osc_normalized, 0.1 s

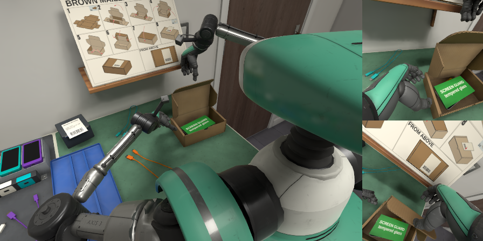R 606 -73 1115, -9 -1 -100, 99 8 -9, 55, tips 15 12 125, 21 82 125, 4 82 125, -13 82 122, -28 84 109. L 536 53 947, 1 -67 -74, -100 -8 5, 55, tips 15 -12 124, 21 -82 125, 4 -82 125, -12 -82 122, -28 -84 109. Base. Camera -72 279 1502, 70 -32 -64, -43 -90 -2

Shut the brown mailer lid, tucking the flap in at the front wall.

[0.002, -0.003, -0.011, 0.000, 0.000, 0.000, -0.16, 0.000, 0.000, 0.000, 0.000, 0.000, 0.000, 0.000, 0.000, 0.000, 0.000, 0.000, 0.000, 0.000, 0.000, 0.000, 0.003, -0.010, -0.004, 0.000, 0.000, 0.000, -0.14, 0.000, 0.000, 0.000, 0.000, 0.000, 0.000, 0.000, 0.000, 0.000, 0.000, 0.000, 0.000, 0.000, 0.000, 0.000, 0.000, 0.000, 0.000]
